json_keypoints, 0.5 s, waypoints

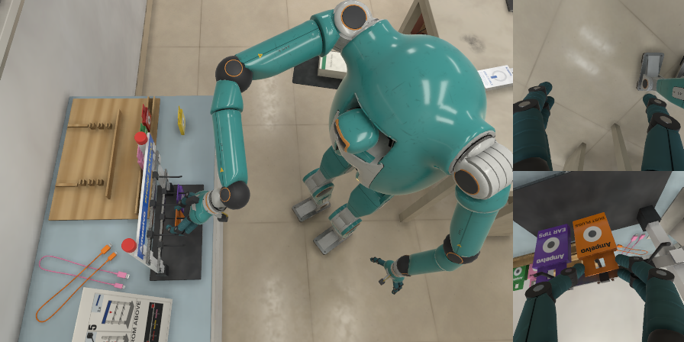R 642 -107 922, 62 -35 -70, 61 78 15, 45, tips 0 -28 146, 12 32 147, -12 36 147. L 31 364 352, 0 0 -100, 2 -100 0, 126, tips 0 75 145, 12 -74 147, -12 -74 147. Base. Camera 629 243 1916, -23 -33 -92, -85 53 3
{"right": {"points": [568.2, -65.5, 1006.5, 622.8, -132.8, 917.4, 662.2, -82.2, 926.9], "thumb": [0.0, -28.1, 145.5], "index": [11.5, 31.9, 147.0], "middle": [-11.5, 35.8, 146.8]}, "left": {"points": [30.0, 364.4, 471.5, 32.3, 291.3, 351.6, 28.8, 437.3, 351.4], "thumb": [0.0, 75.1, 145.5], "index": [11.5, -74.0, 146.6], "middle": [-11.5, -74.0, 146.6]}, "base": [0.0, 0.0, 0.000]}

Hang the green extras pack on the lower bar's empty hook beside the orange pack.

{"right": {"points": [568.0, -65.3, 1006.8, 619.7, -136.3, 917.0, 664.9, -78.3, 927.9], "thumb": [0.0, -36.0, 145.5], "index": [11.5, 36.9, 147.0], "middle": [-11.5, 36.0, 146.2]}, "left": {"points": [29.8, 364.4, 471.4, 32.1, 291.2, 351.5, 28.6, 437.3, 351.3]}, "base": [-0.1, 0.3, 0.000]}
